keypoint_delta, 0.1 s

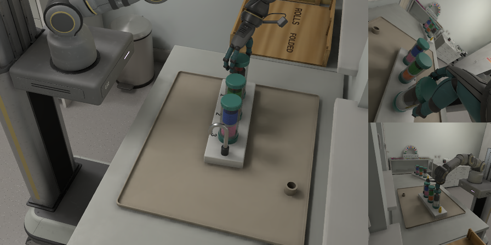R 161 797 1063, 0 100 -1, -72 -1 -69, 70, tips 12 -3 104, 20 80 106, 5 80 105. Base. Camera 969, 0 70 71, 100 0 0

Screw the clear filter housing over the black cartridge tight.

R500494499493497507512501501t500500500i500500500m500500500 B500500500
